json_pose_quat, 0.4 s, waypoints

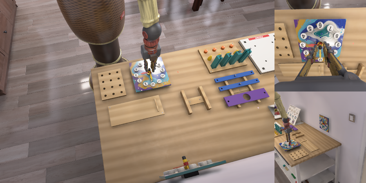R 474 -271 82, 0 0 -100, 82 57 0, 23. Base. Camera 617 -806 884, -18 41 -89, 94 34 -3
{"arm": {"position": [0.474, -0.271, 0.082], "rotation": [0.003, 0.464, 0.886, -0.001], "gripper": 0.023}, "base": [0.000, 0.000, 0.000]}

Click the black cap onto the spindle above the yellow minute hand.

{"arm": {"position": [0.474, -0.271, 0.101], "rotation": [0.002, 0.464, 0.886, 0.000], "gripper": 0.066}}
